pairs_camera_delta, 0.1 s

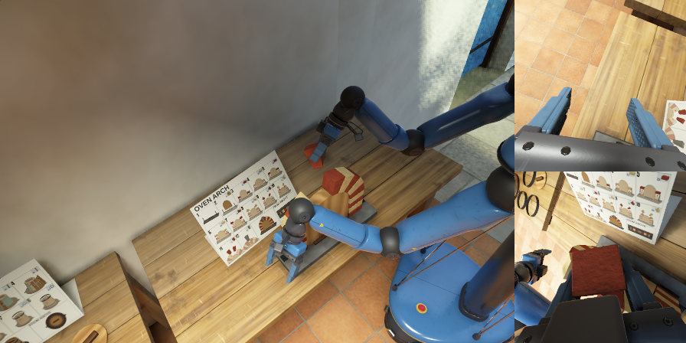R 202 -58 1094, -44 78 45, 27 -37 89, 59. L 73 311 1002, -25 89 39, -71 -44 55, 78. Base. Camera 1194, -16 -65 -74

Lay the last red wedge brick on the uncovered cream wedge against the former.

R: position x=-15 y=+20 z=-35 rotation rx=+7.5 ry=-13.8 rz=-9.1 grip=-17 | L: position x=+0 y=+0 z=+0 | base forward=+0 left=+0 turn_left=+0.0
